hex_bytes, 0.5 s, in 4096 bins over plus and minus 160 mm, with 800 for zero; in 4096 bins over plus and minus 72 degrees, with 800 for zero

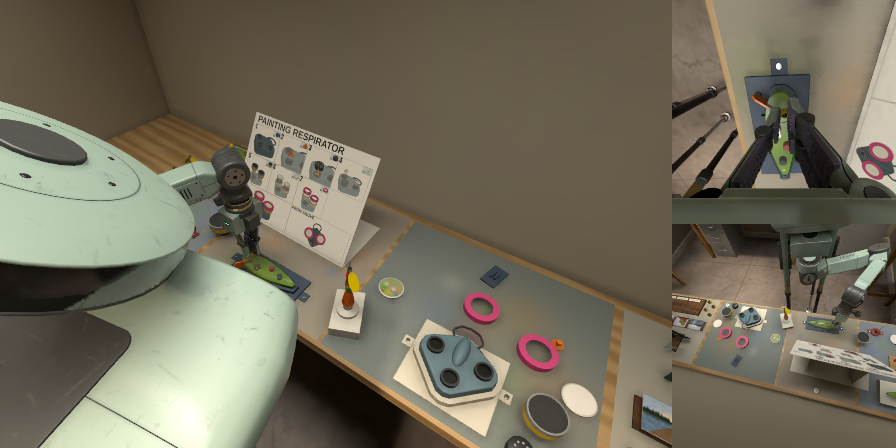R -218 666 628, 0 100 1, 60 0 80, 8. Base. Camera 1568, 0 68 74, 100 -1 0

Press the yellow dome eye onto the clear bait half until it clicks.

8068008AB800800800F27800800800
